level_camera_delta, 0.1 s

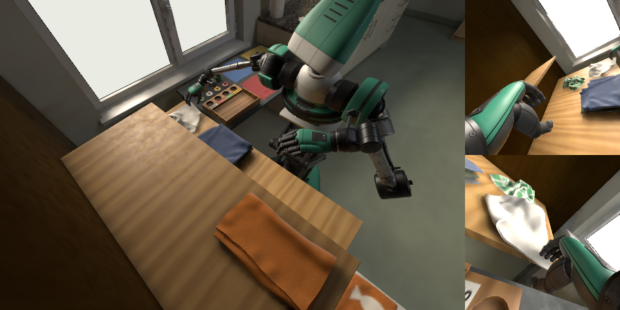R -318 941 1116, -25 95 -19, -78 -31 -55, 48, tips 15 16 124, 21 78 125, 4 79 125, -12 79 122, -28 81 109. L 150 553 406, -47 88 11, 85 48 -21, 41, tips 15 -19 124, 21 -75 125, 4 -75 125, -13 -76 122, -28 -78 109. Base. Camera 949, -5 81 58, 100 6 0

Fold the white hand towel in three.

R501503504498500504499t500500500i500501500m500500500r500500500l500500500 L500500500500500500499t500501500i500500500m500500500r500500500l500500500 B500500500
